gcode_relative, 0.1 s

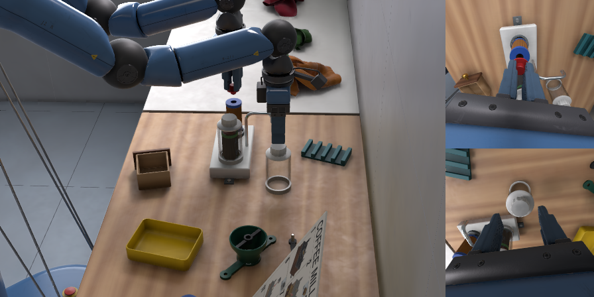R 660 -139 959, 0 0 -100, -21 -98 0, 59. L 589 57 975, 0 -1 -100, 87 -50 0, 14. Base. Camera 386 -1449 1831, 9 82 -57, 99 -14 -4

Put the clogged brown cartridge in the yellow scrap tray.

T1 G91 G1 X-0.8 Y3.4 Z-0.1 A0.1 B-0.4 C0.2 S58.6
T2 G91 G1 X0.2 Y3.6 Z0.4 A0.1 B-0.5 C0.2 S0.0
